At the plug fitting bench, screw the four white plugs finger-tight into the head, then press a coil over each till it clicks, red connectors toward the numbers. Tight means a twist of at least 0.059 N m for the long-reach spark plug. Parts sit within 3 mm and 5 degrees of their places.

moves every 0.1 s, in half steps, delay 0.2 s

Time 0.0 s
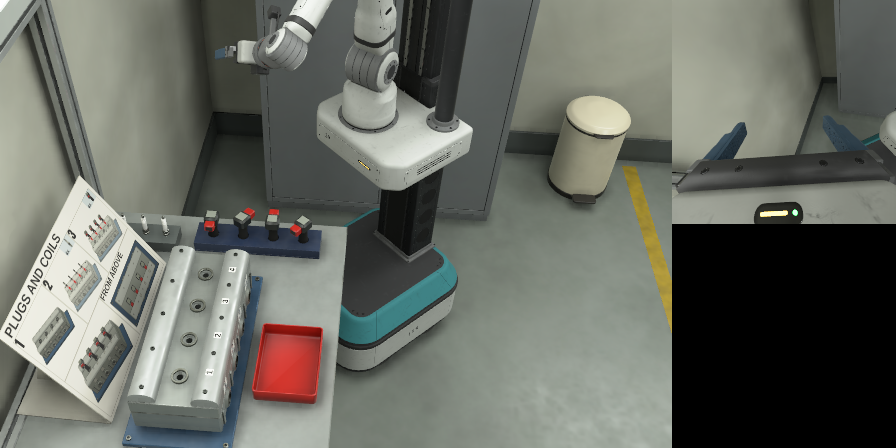C546 R449749631451554569587532538110e525673658

hold
R500494500
R500484500e500484500
R500468500e500466500
R500454500e500454500
R500444500e503454504
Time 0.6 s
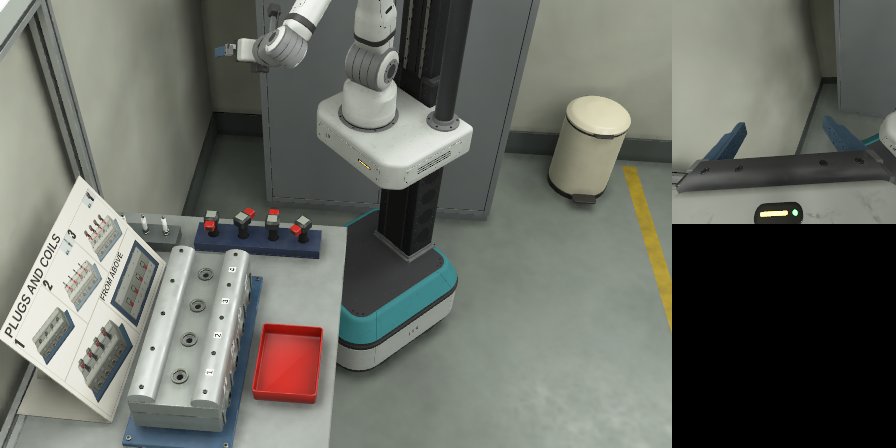C546 R450746631451553569587532538110e525672658

R500446500e503454504
R500450500e501454503
R500454500e500454500
R500454500e500454500
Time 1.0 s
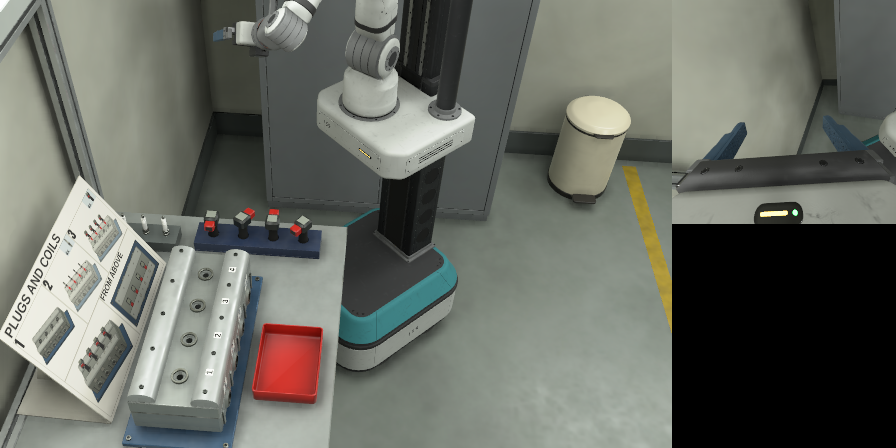C546 R450736631451554568587532538110e526663658

R500454500e500454500
R500456500e500456500
R500462500e499456497
R500472500e496458494
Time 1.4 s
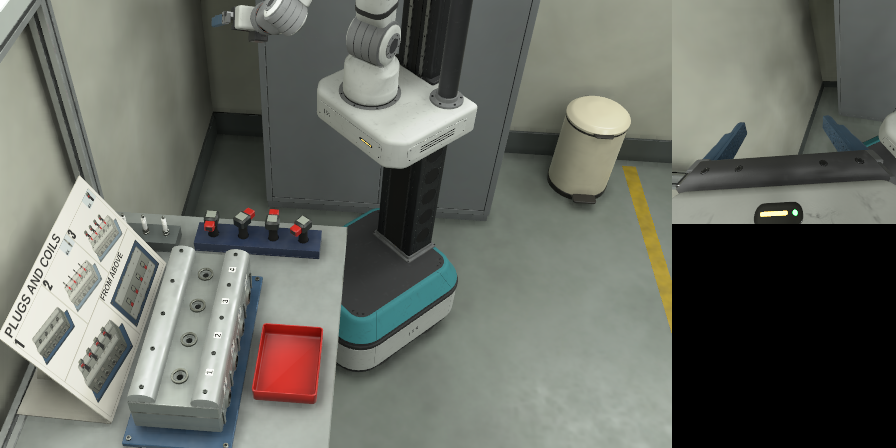C546 R450727631451554568587532538110e526653658

hold
hold
hold
hold
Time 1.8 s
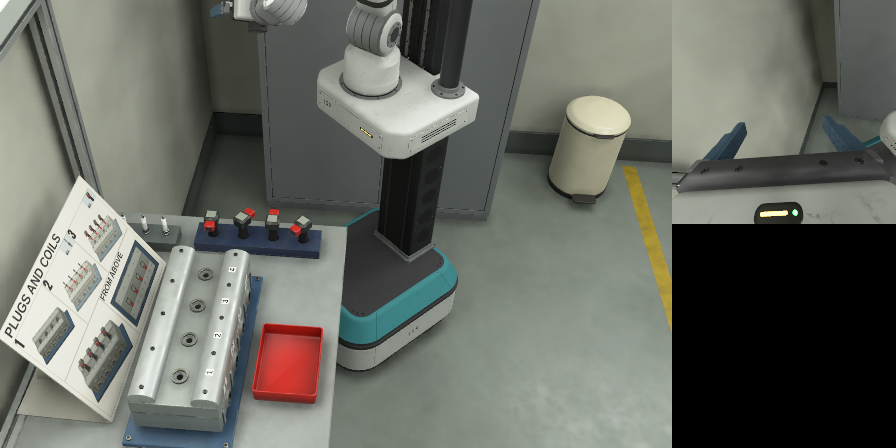C546 R449722631451553569587532538110e525646657

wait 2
B500500502
B499500508
B498500518
B498500530
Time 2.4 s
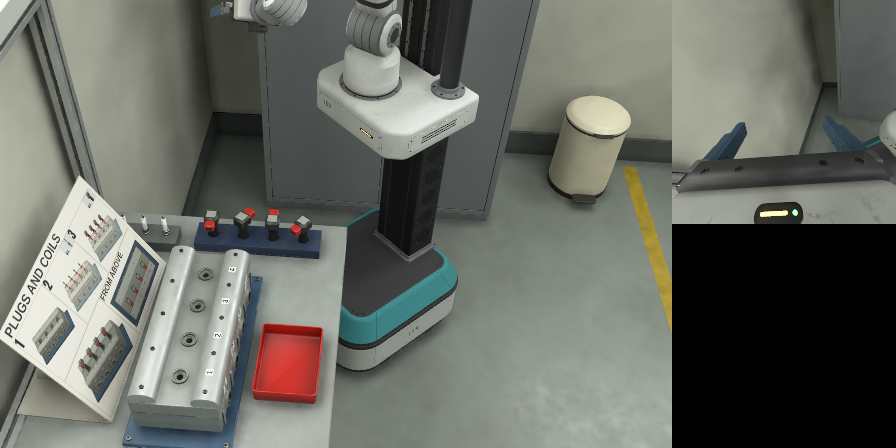C546 R449722631451553569587532538110e525646658

B497500542
R501500498 B496500553
B496500565
B496500576
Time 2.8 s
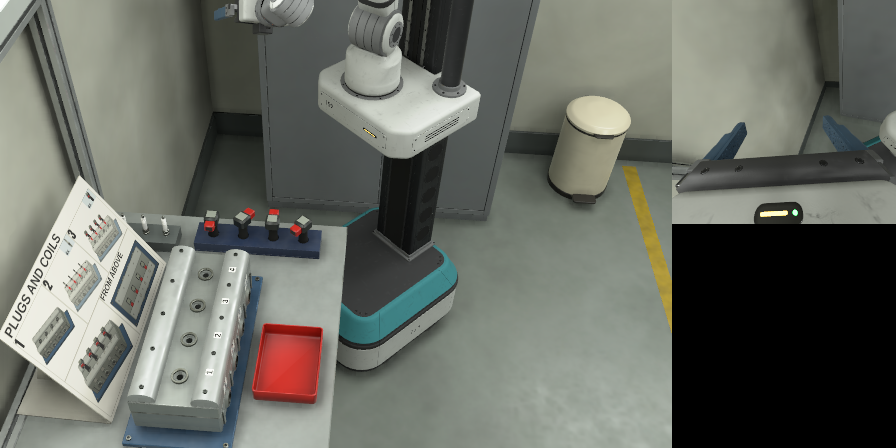C546 R452722628448554566585532541110e526646658

R501500498 B495501585
B493500595
R501498503 B493501604
B495503611
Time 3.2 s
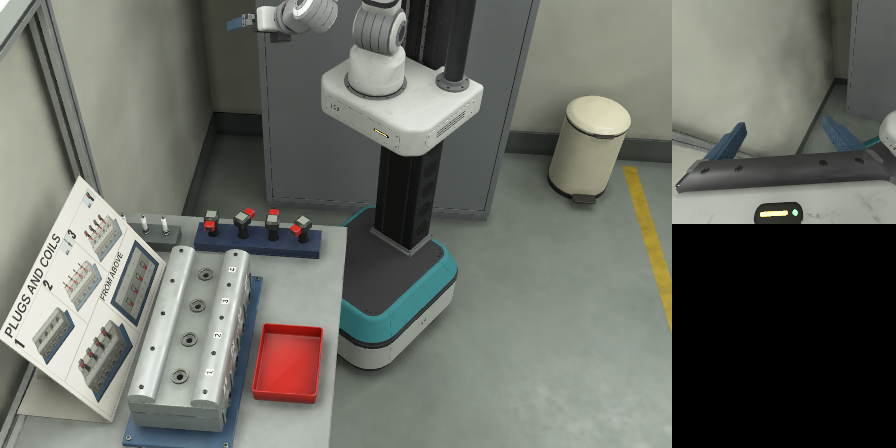C546 R460722618439553559579532552110e530646658

B494502617
R501502498500498500500 B491499621
B491501623
B492505622
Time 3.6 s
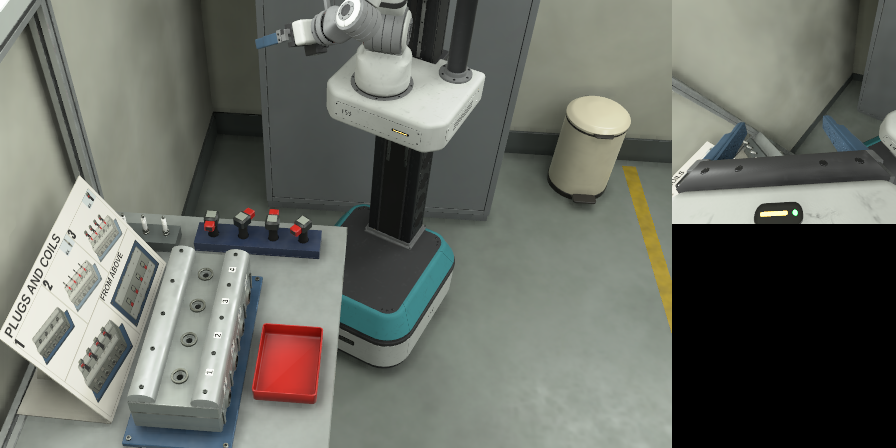C546 R476722603428553545566532568110e535646658

B490502623
R496498504 B489500625
B493505620
B492506616
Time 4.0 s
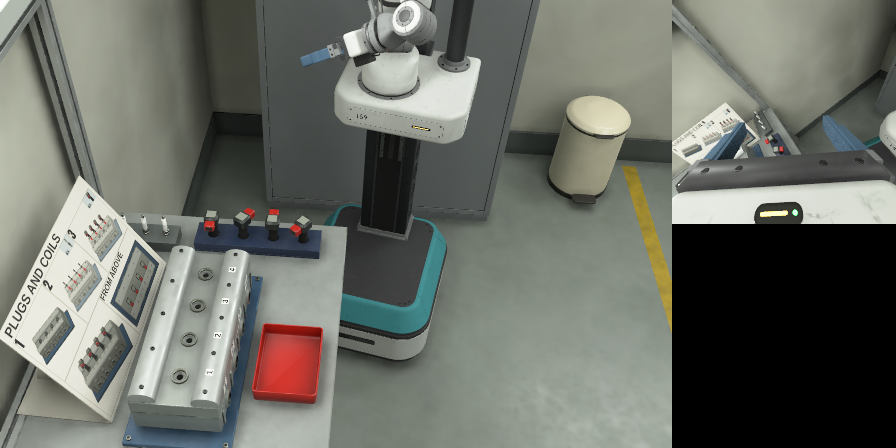C546 R497723591419553525546532583110e540646660

B488500606
B490503602
R493498505 B492508592
B491505588
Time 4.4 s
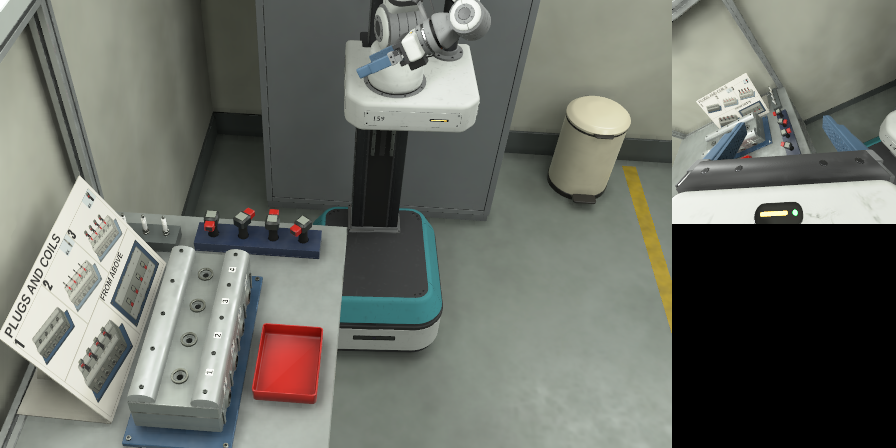C546 R521722586415553503524532592110e545646662

B492503583
R480496513 B496507575
B497508565
R513504493 B496505552
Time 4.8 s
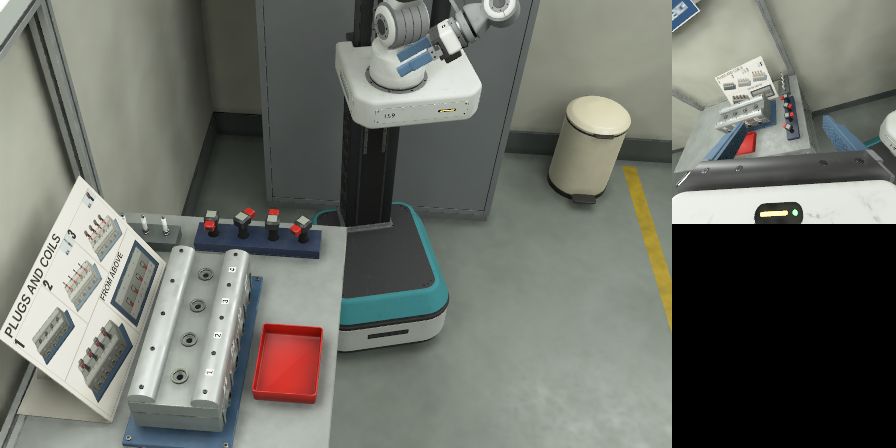C546 R537722587417554488507532594110e549646666

B498505545
R489498504500502500500 B500506534
B500506524
R501500498 B503505519
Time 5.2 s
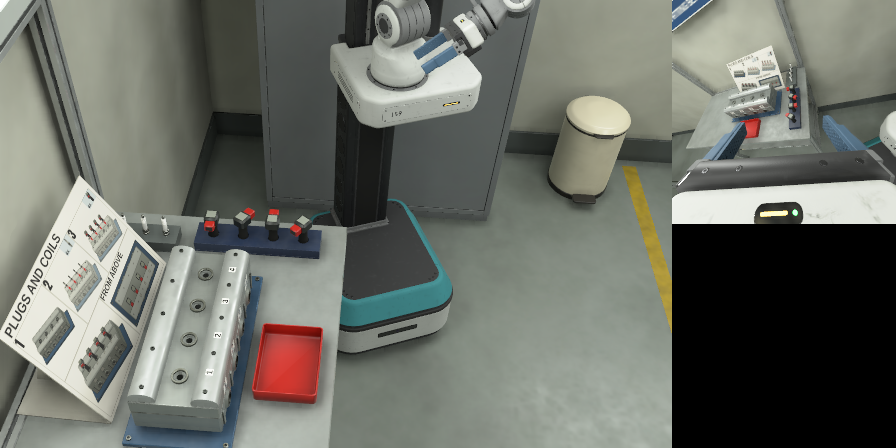C546 R548722588419554478496533594110e551646668

B511506520
B521506527
B531506532
B539504535
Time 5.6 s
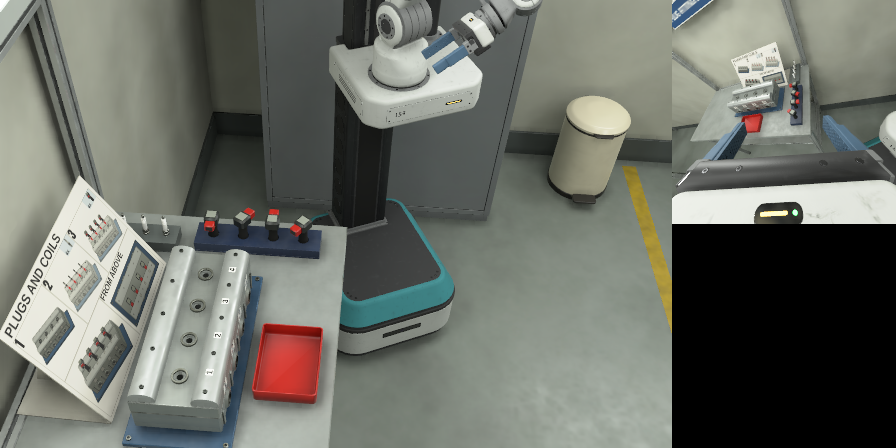C546 R554722588420553474491532594110e553646667

B546504543
B551504552
B553504560
B554505565
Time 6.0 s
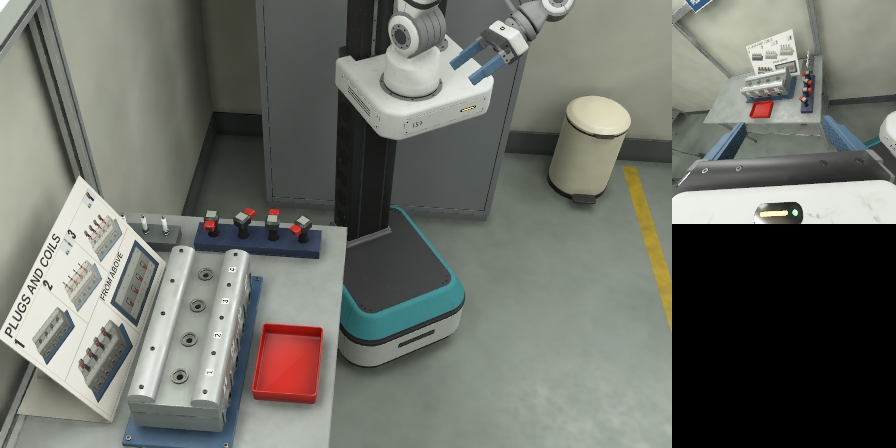C546 R571722577422553466482532593110e562646656

B553506564
B549506560
B542505554
B536507541
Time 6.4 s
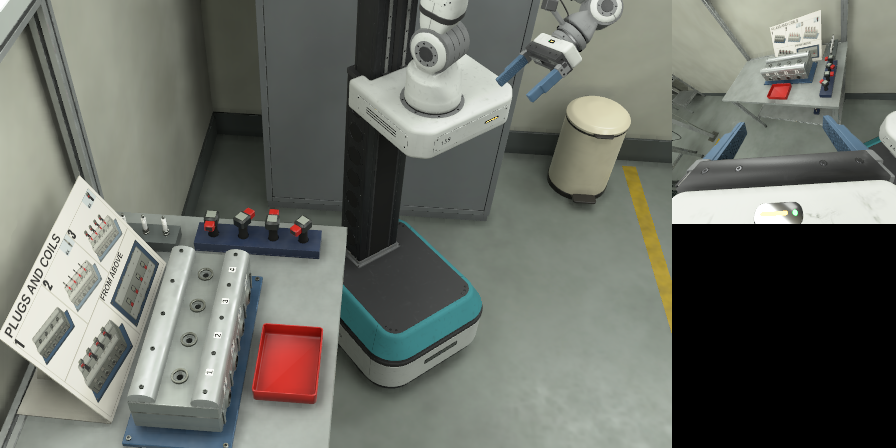C546 R597722563429553455468532589110e575646640

B528509522
B518509512
R495498502 B509510500
B506511492
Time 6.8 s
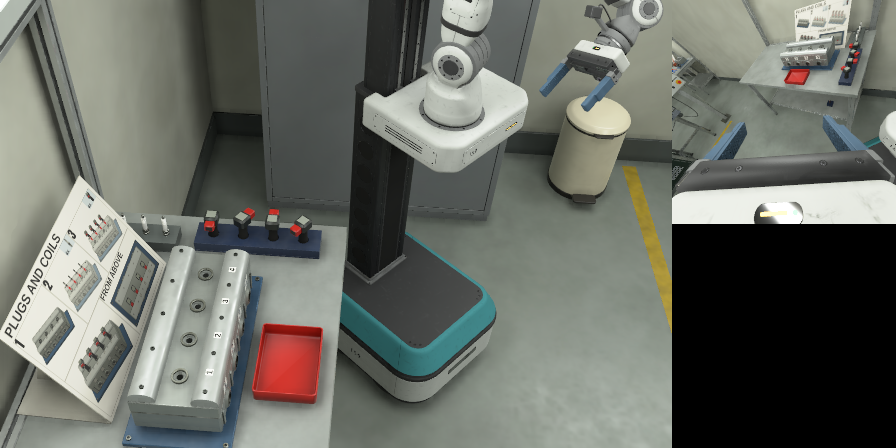C546 R619722556435553445455532584110e586646629

B507511487
B511510481
B516510472
R498500499 B521509462
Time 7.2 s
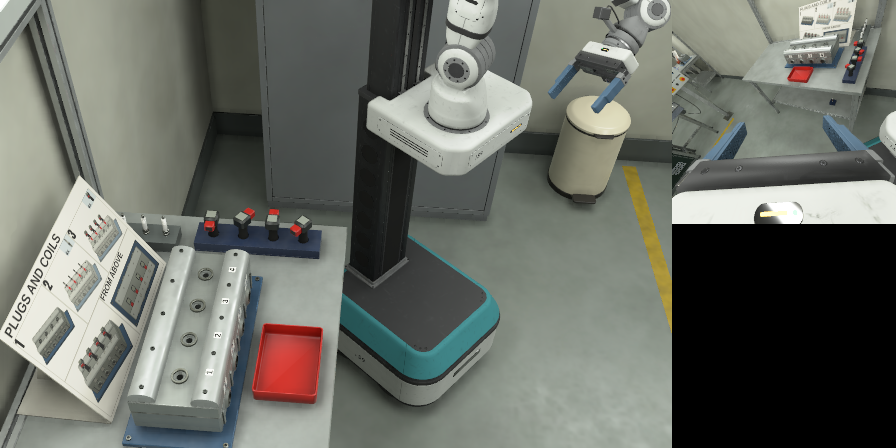C546 R622722555436553444454532583110e588646627

B526509449
B530507437
R499500497 B534506427
B538505419
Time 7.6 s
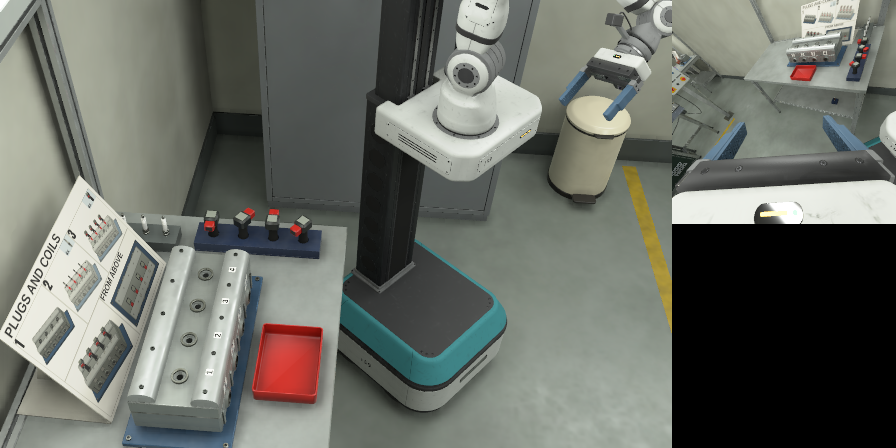C546 R626722548435553445456532584110e594646621

B543503412
B546501406
R499502497 B549500401
R498500499500502500500 B552497396
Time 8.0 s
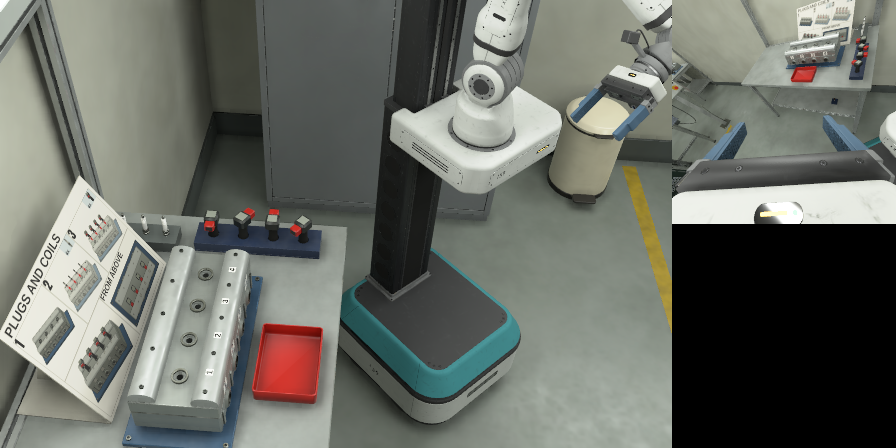C546 R627722532431553451463532587110e602646608

R498500499 B556495395
B558493395
B558493396
B560490399
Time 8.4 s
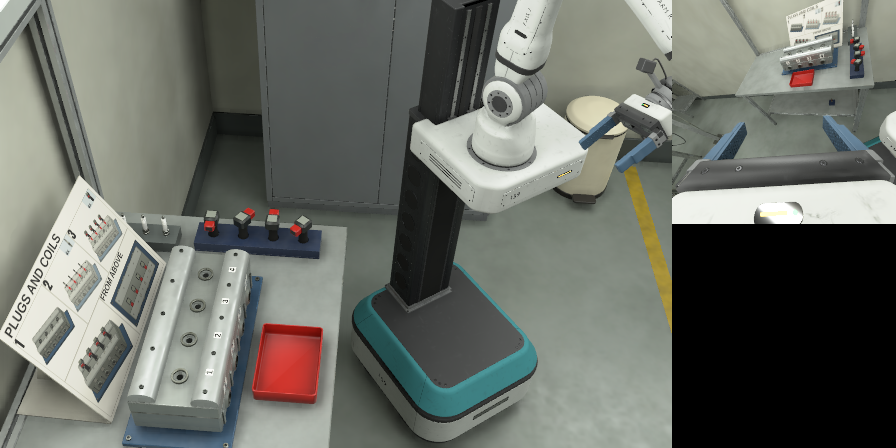C546 R624722510424553463478532592110e611646589

B561488403
B560488408
B558488411
B560484424
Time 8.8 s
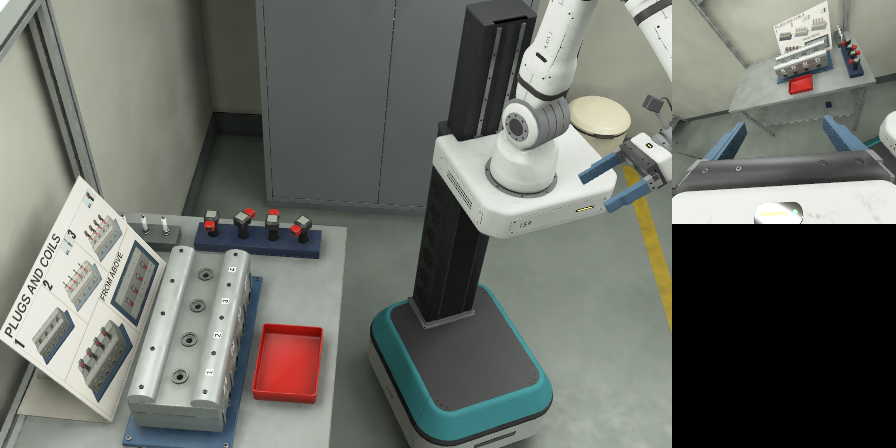C546 R614722485418553479497532595110e617646565

B559483436
B553487445
B551486451
R504498504498498499500 B550483462
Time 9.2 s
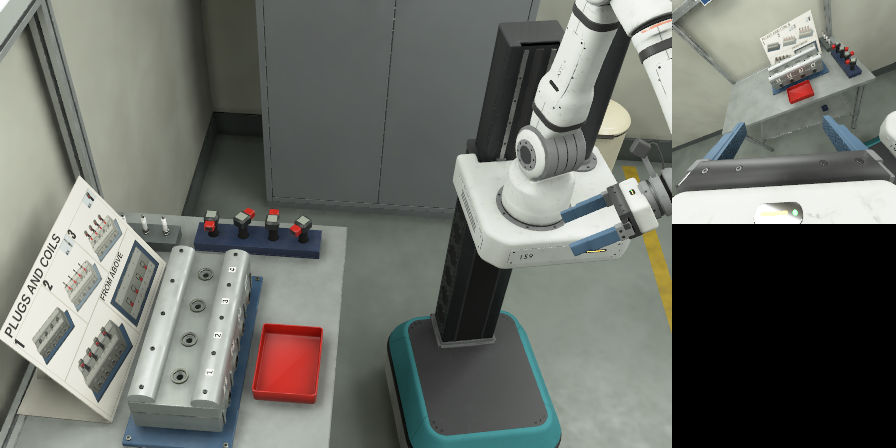C546 R596723462416554498518531593110e618646541

B545483458
B540483457
B538481464
B535480470
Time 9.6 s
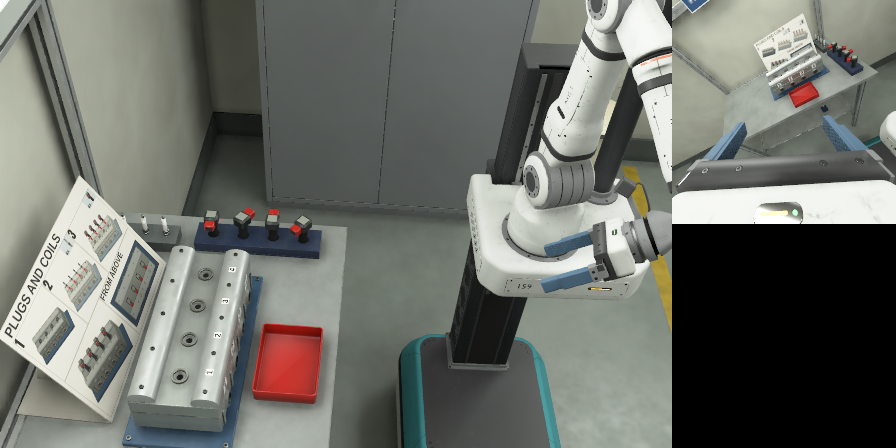C546 R584723444416554510531532589110e617646520

B530481471
B527480476
B523478484
B518478490
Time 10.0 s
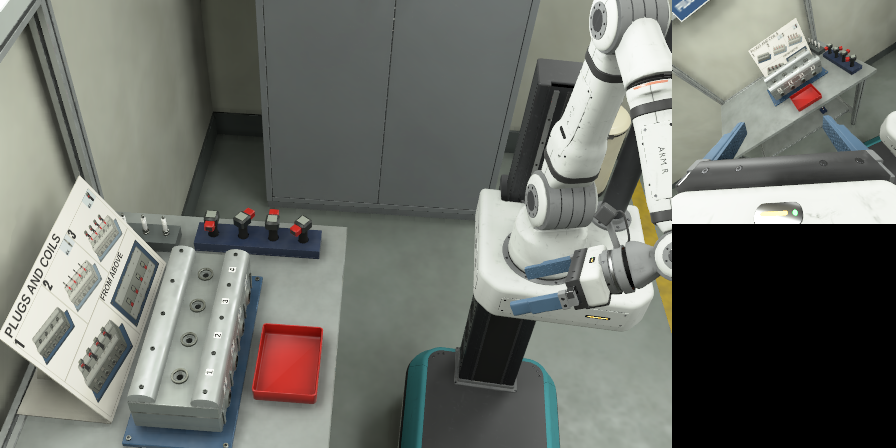C546 R574722434418554519541532585110e614646505

B513479495
B509478503
hold
B505477502
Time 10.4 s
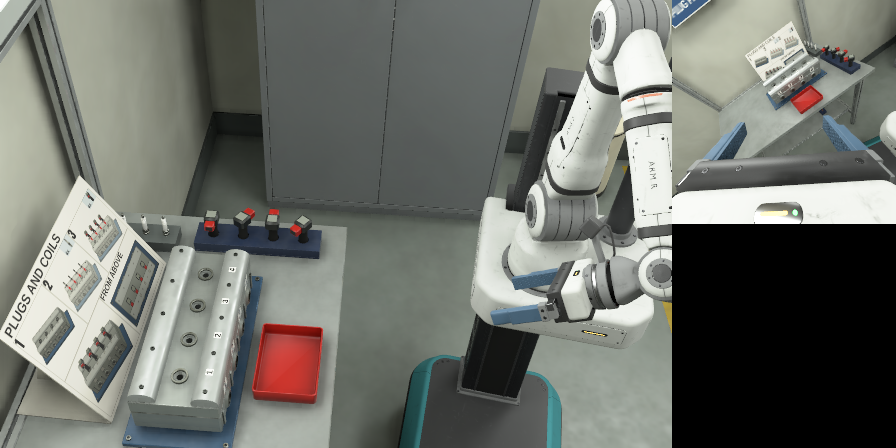C546 R568722429419554524546532583110e612646497

R502498501 B507478494
B511478483
B514478473
B518478466
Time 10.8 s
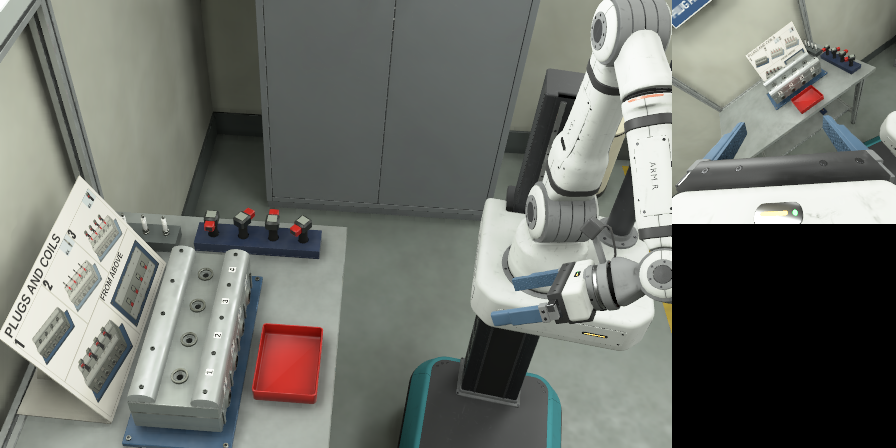C546 R567722429419554525547532582110e611646495

B521478462
R500500500 B524478453
B527478445
B529478435
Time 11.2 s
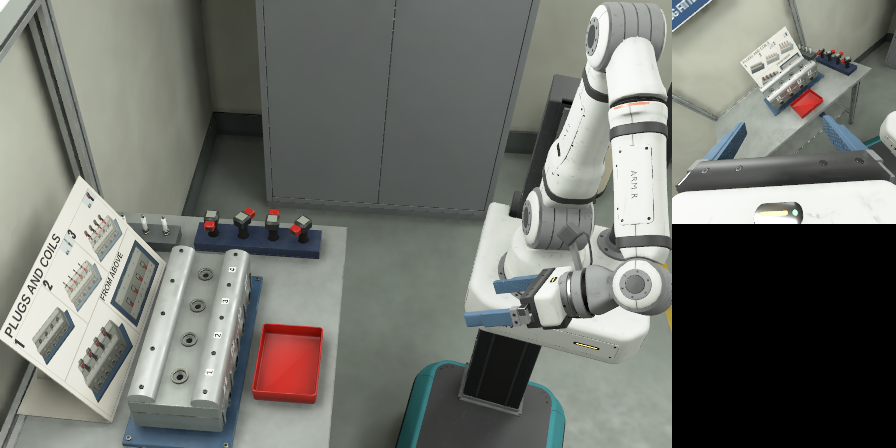C546 R558722428422554532554532578110e608646491

R499500502 B532478429
B534477421
B536478416
B538478411
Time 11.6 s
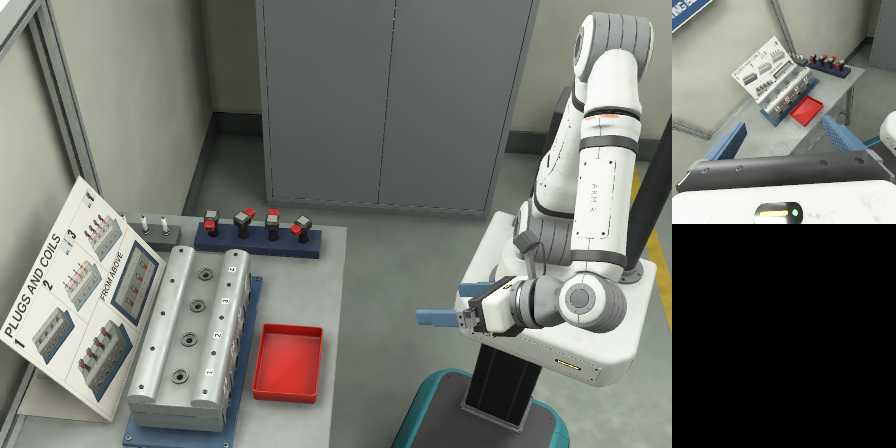C546 R541722428428554544565532568110e600646482

R502500501 B540477406
B542476402
B539480404
B537481401
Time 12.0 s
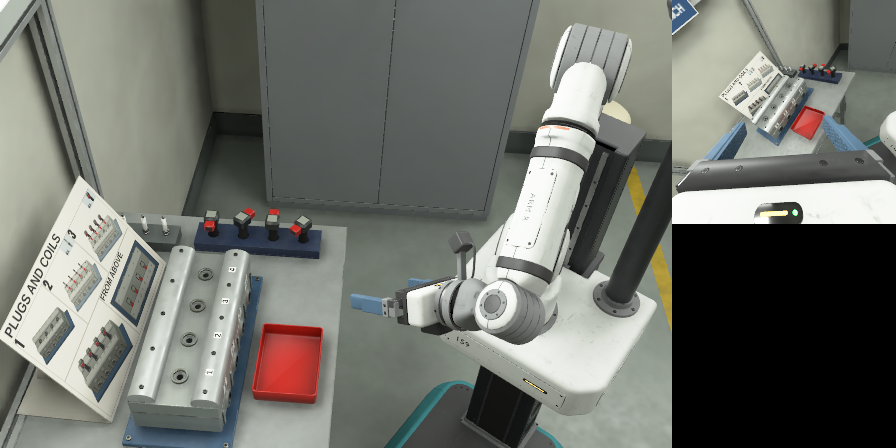C546 R518721433439553559579533552110e587646472

B539475411
B539473411
B534478411
B536474414
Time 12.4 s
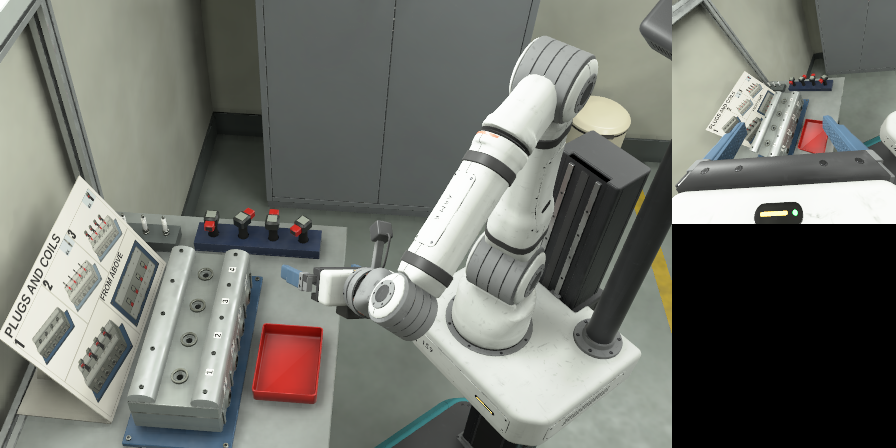C546 R494721444457553573590533529110e570646464

B537469426
B532472423
B529473421
B530468432
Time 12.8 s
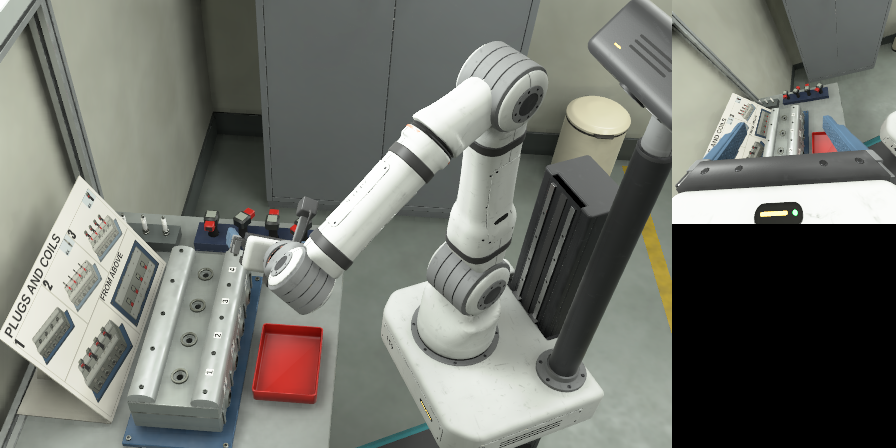C546 R472722460476554581594532507110e554646460

B529465437
B522468439
R514494489 B520467443
B520462458
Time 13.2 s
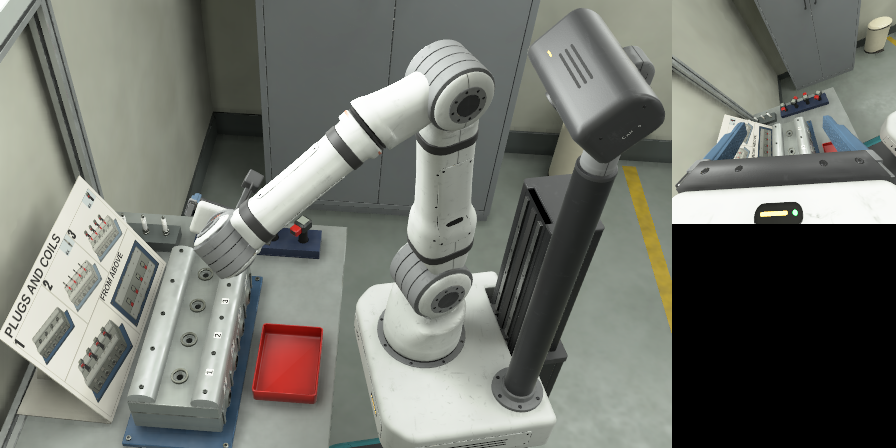C546 R458723478494554584594532486110e539646459

B515463461
B510464466
R511494487502500501500 B509462478
R500500500 B506460489
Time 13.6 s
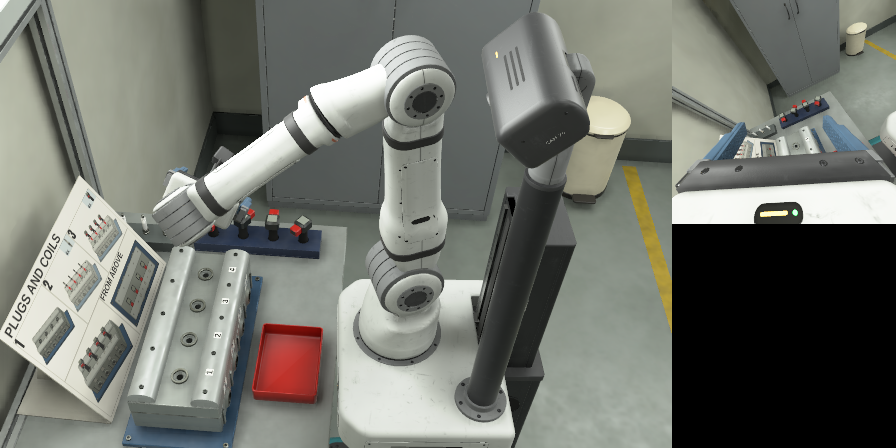C546 R452723491507554584590532472110e528646460

B501460495
hold
hold
hold
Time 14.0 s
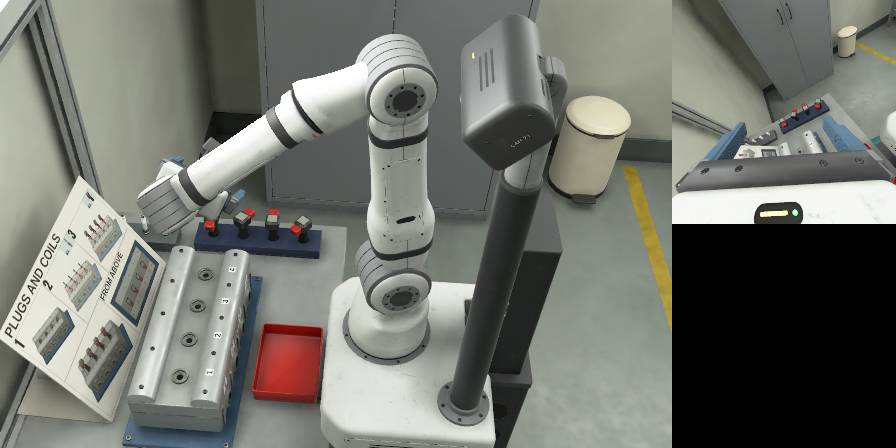C546 R450722495512554584589532467110e524646461

hold
hold
hold
hold
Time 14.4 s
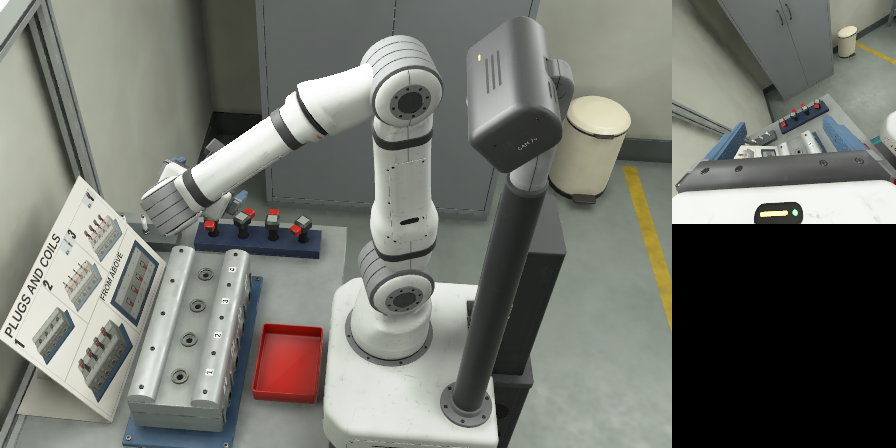C546 R451722494511553584589532467110e525646461

hold
hold
hold
R498502504500500500460 B500500500
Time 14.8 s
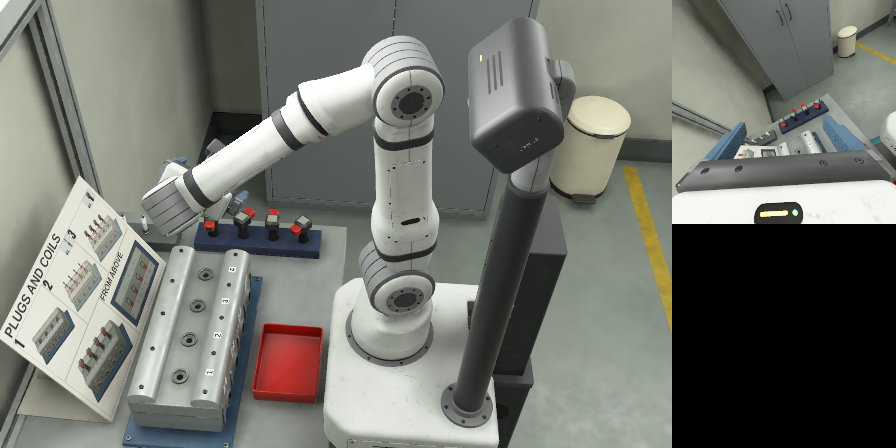C546 R451722494511553584589532467110e525646461

R490510515496500503460
R480524530487500507460
R468546547465496516460
R459566556445494526460
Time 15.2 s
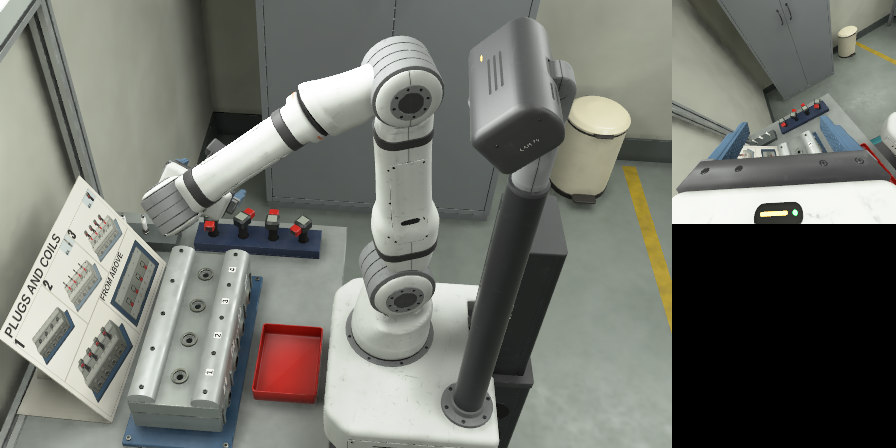C546 R451723495511554583589533467097e524646461

R453578559426492537460
R447580556418490544460
R443574556428490547464
R444570559441494542500
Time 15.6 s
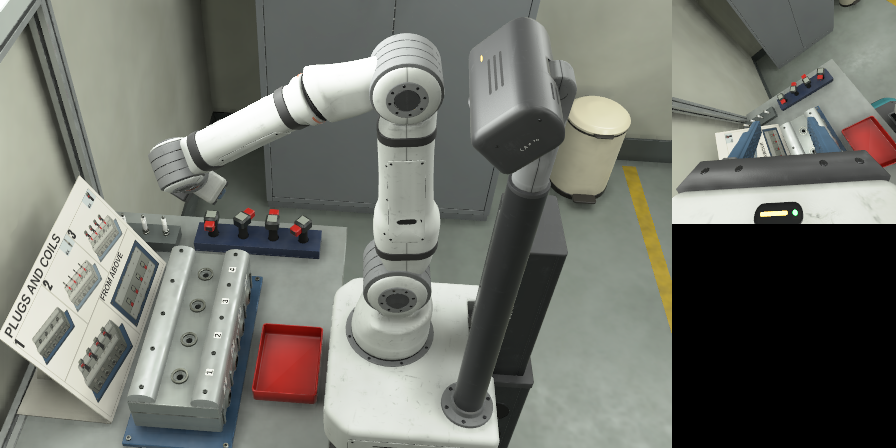C546 R443735505499580560585533458061e526646463

R446572567459500533500
R447580581479504523500
R447588588494508513500
R447594590501510507500
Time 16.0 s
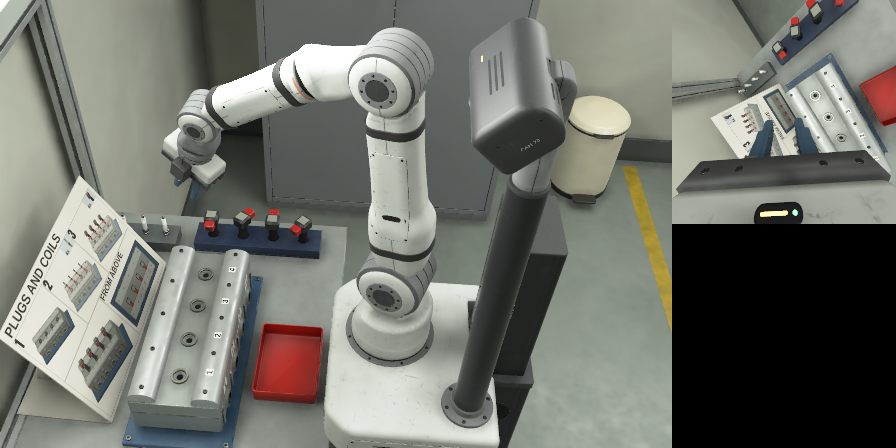C546 R432750517473594521577535446026e519647469

R448594590502512501500
R451594590502512492500
R452594588495512482500
R453596586486512471500
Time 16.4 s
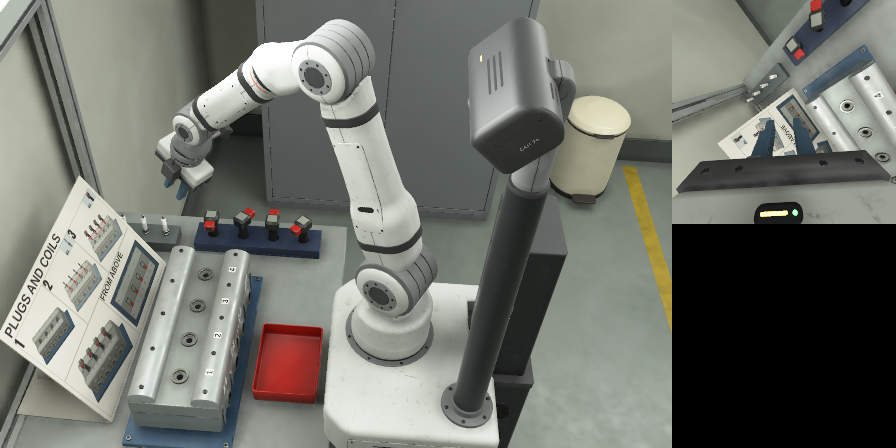C546 R422768535469593521571537440025e499653484

R455594582475510465500
R455588573470508467500
R463578557474506476500
R475564537482504487500
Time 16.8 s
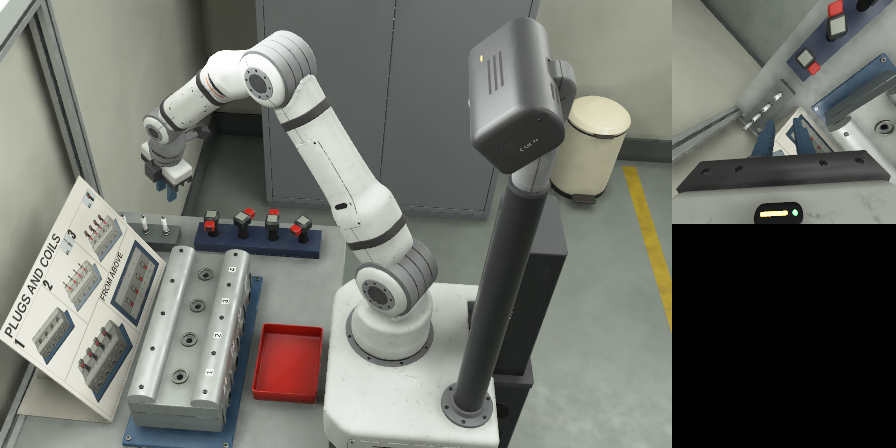C546 R412787552488598514571519432025e478670502

R488546521492504494500
R496524507
R497508501
hold
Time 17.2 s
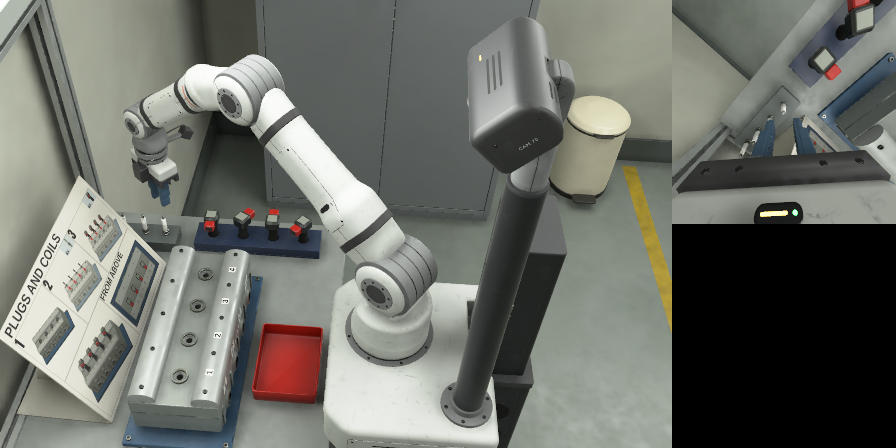C546 R407801561500600500570500428025e466689514

hold
hold
R499522497
R498548495
R498570495
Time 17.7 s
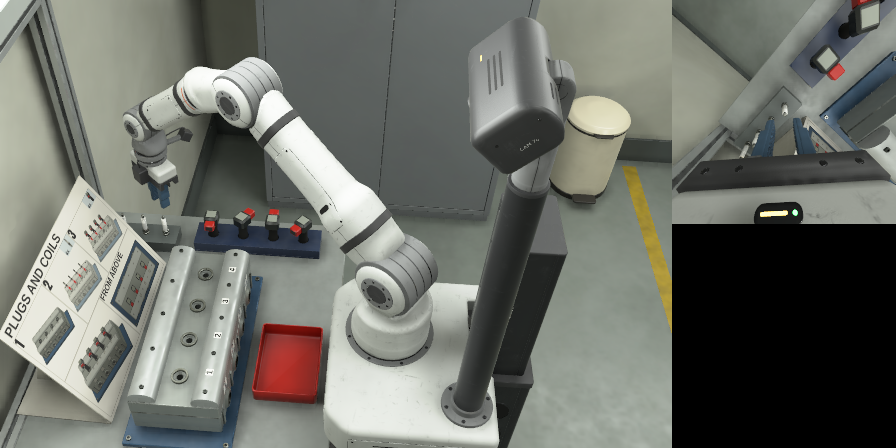C546 R406802561500600500569500428025e466690514

R498574499499500502500
R500568500
R500554500
R500532500
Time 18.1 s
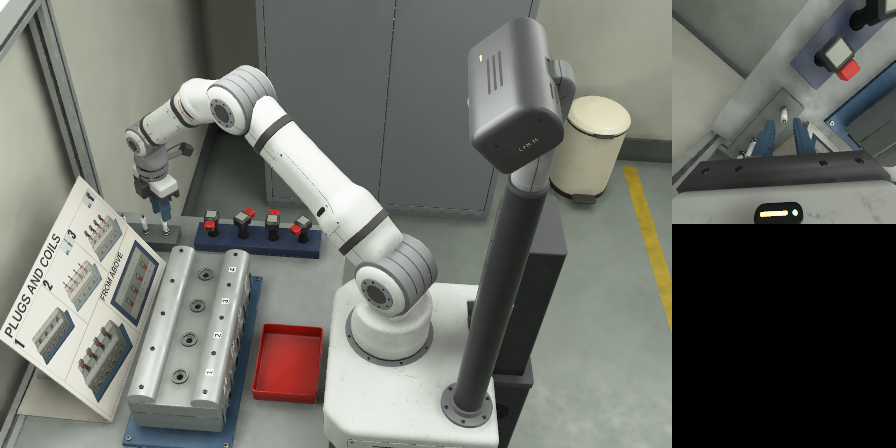C546 R406814561500600500569500428025e463696516

hold
hold
R501498498500500500474
hold
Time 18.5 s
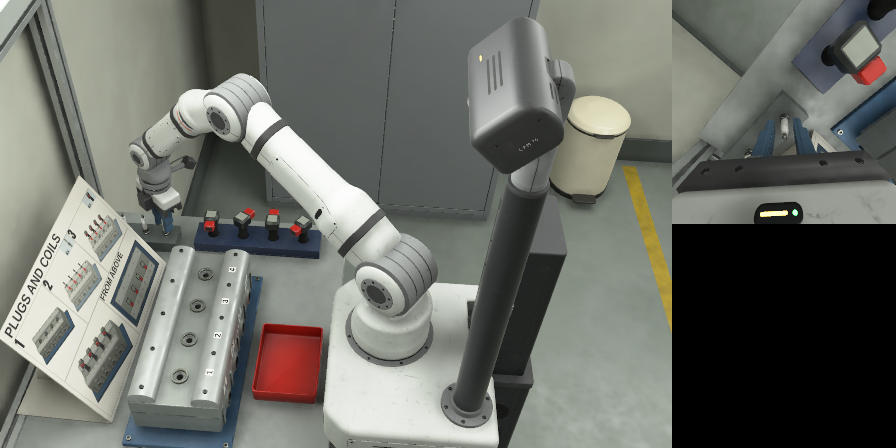C546 R406821561500600500569500428025e461700518

hold
hold
hold
hold
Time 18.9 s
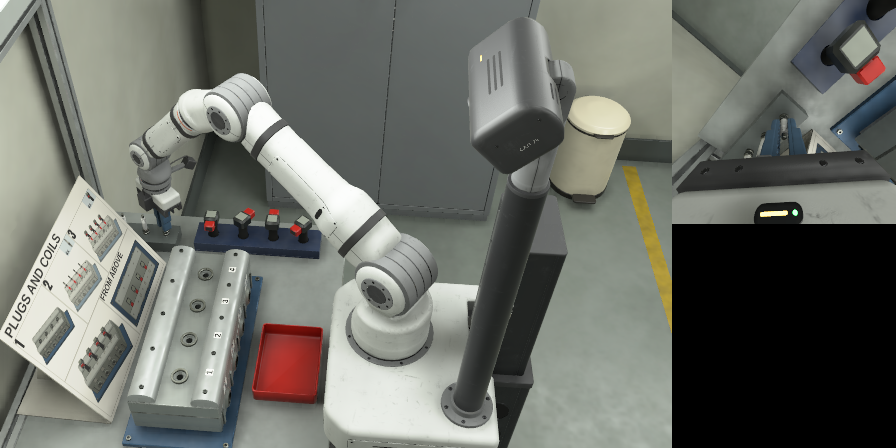C546 R406821560500600500569500428010e461700518

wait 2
R500480500500488500500
R500460500500476500500
R500438500500464500500
R502430496502460501500
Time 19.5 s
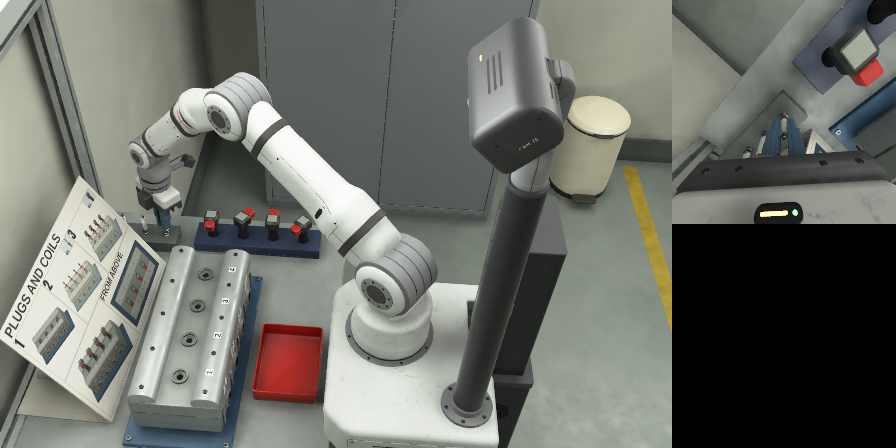C546 R406819561500600500573500432009e461700518

R507426472504460504500
R514428445509462509500
R518430415516458517500
R517432399523452525500
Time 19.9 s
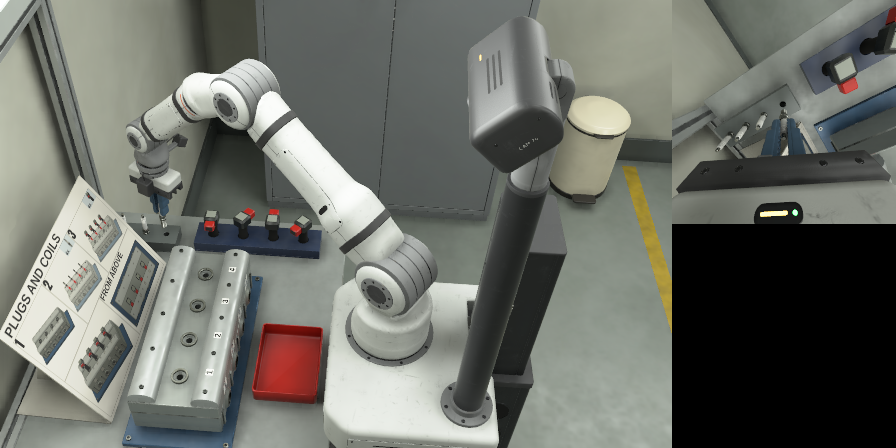C546 R407805557497600501588503454009e465690514

R513434388528444529500
R510434385530438529500
R509440379526434520500
R511450374522430509500
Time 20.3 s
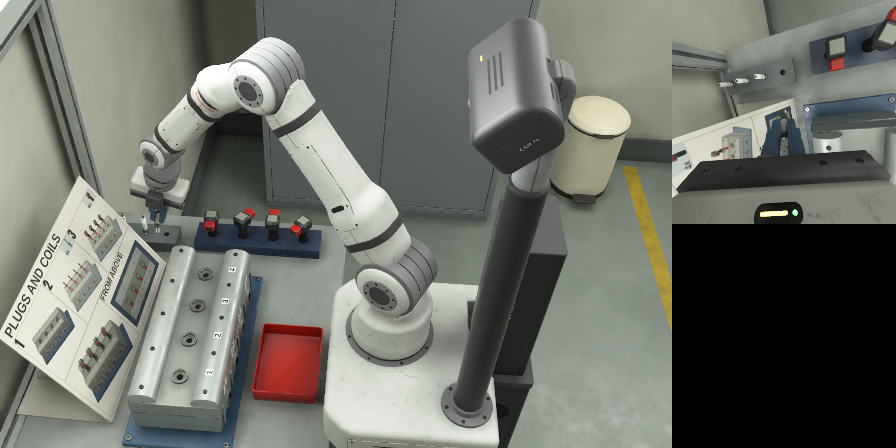C546 R410792537477596514596525489009e476670497

R515462371519428498500
R521472368518426491500
R527480366515426487500
R529486365513426487500
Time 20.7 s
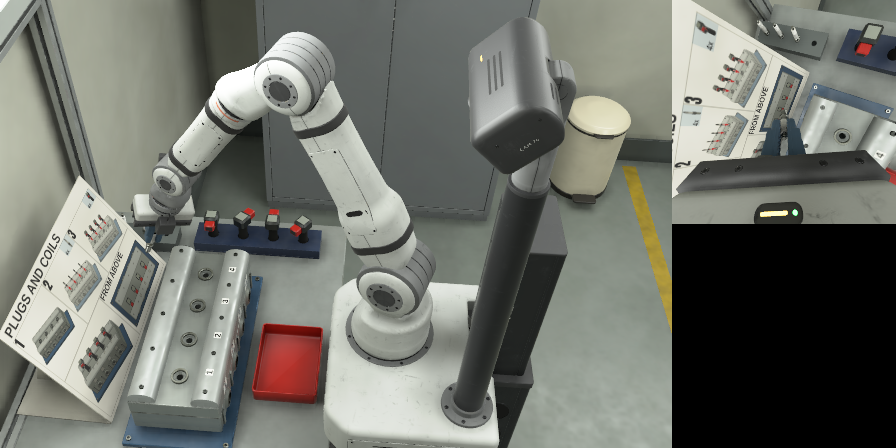C546 R413782512464592515588527540009e488658482

R534492365510426480500
R539496363506428470500
R545498364502432461500
R546500367501438458500
